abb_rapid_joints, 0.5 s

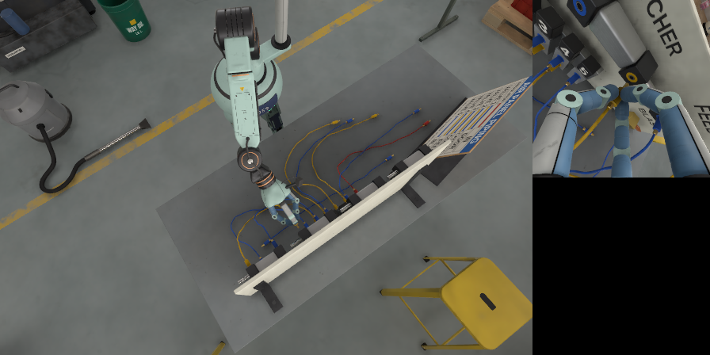R joints 29 29 98 -94 -28 143, 642 -230 1101, 78 7 -63, 31 -91 27, 7, tips 0 -12 145, 7 4 143, -12 8 146. Torso joints 314. Base. Camera 837 -365 2083, -35 14 -93, 55 83 -8
MoveAbsJ [29.1,28.7,98.1,-94.3,-27.9,143.1], vmax, fine, tool0;
g_MoveTo 7.2;
Set_thumb [0.0,-12.2,145.2];
Set_index [6.7,4.0,143.4];
Set_middle [-12.3,8.4,146.4];
Set_torso [313.7];
Set_base [0.0,0.0,0.0];

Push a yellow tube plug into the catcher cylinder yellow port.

MoveAbsJ [28.7,28.9,96.2,-99.1,-28.5,147.7], vmax, fine, tool0;
g_MoveTo 0.0;
Set_thumb [0.0,-8.6,143.3];
Set_index [6.2,3.9,143.2];
Set_middle [-8.2,3.2,144.0];
